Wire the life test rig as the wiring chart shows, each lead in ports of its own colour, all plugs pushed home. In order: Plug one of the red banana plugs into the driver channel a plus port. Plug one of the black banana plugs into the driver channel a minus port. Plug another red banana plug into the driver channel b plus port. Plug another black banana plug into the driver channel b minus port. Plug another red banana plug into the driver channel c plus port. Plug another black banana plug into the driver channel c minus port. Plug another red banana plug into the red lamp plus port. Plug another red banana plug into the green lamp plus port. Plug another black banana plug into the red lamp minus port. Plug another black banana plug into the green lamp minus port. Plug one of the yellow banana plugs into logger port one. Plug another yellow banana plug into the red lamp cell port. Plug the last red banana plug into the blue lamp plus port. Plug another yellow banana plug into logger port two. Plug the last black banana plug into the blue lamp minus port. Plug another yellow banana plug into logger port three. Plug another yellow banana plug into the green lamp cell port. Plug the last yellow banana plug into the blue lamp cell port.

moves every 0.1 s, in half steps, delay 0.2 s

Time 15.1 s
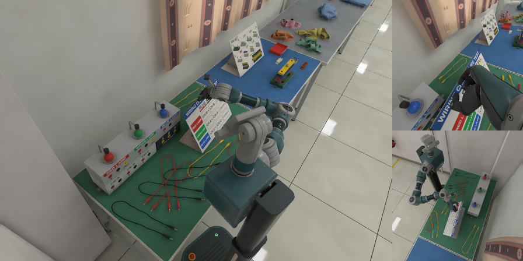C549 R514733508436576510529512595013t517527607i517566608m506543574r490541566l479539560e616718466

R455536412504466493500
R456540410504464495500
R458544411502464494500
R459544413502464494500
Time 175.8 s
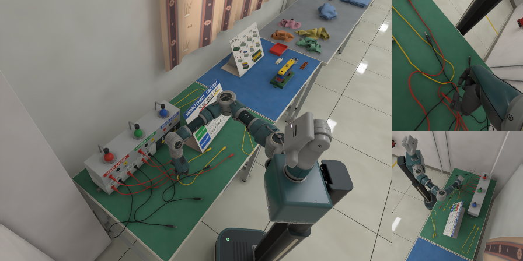C549 R489786427465592517573538443011t517528606i518565608m507544574r490540566l479539560e549710474

R528512473497534484500
R526512471497534482500
R526512471495534482500
R526510473496534480500
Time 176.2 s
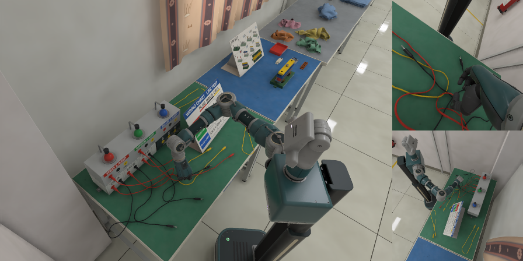C549 R495789422480596521560529425011t517528606i518565608m507544574r490540566l479539560e548712474

R525512475496532480500
R523512474496532480500
R521512473497532478500e492506493
R521512473497530476500
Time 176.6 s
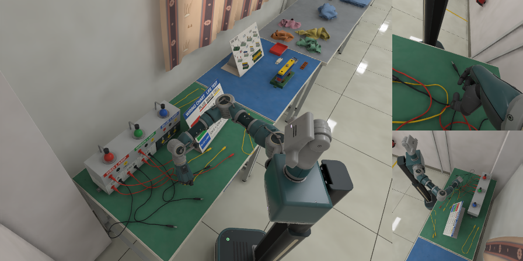C549 R501792416498598521544520412011t517528606i518565608m507544574r490540566l479539560e548714473

R521512473495530475500
R521514473493530475500
R521514475493530475500
R521516475493528475500
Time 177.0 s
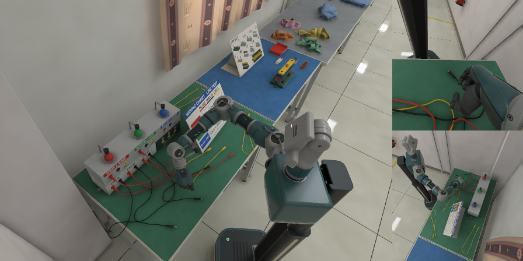C549 R506795410522596515523510403011t517528606i518565608m507544574r490540566l479539560e546717471

R519518475493526477500
R518520478494524479500
R516520482495520484500
R513520485495516490500
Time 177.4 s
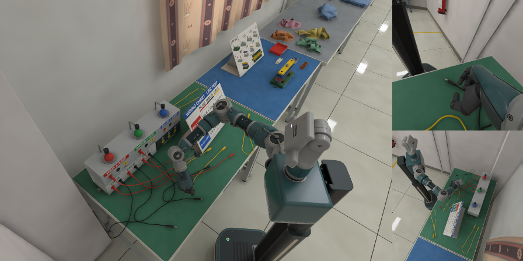C549 R510798406538592506507503400011t517528606i518565608m507544574r490540566l479539560e546721470

R510516489496512494500
R506510494
hold
hold
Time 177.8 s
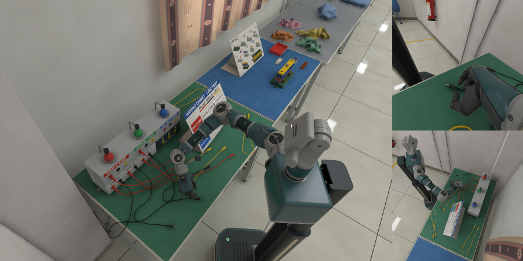C549 R513802403545589498497500400011t517528606i518565608m507544574r490540566l479539560e547723470

hold
R505506491
R507514483
R509522478
R509524480500498500500
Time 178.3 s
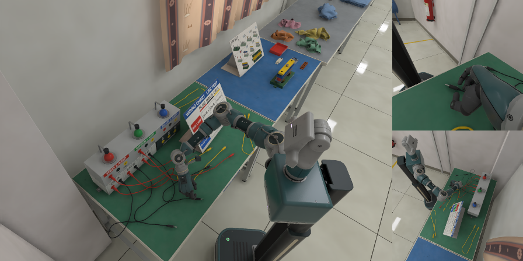C549 R513804402545589498497500400011t517528606i518565608m507544574r490540566l479539560e547724469

R508528482
R505530485
R503528490
R503522497
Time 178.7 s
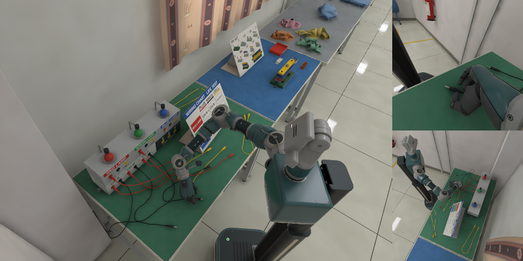C549 R514810398545589499498500400011t517528606i518565608m507544574r490540566l479539560e545728467

R503516499
R503512499
hold
hold
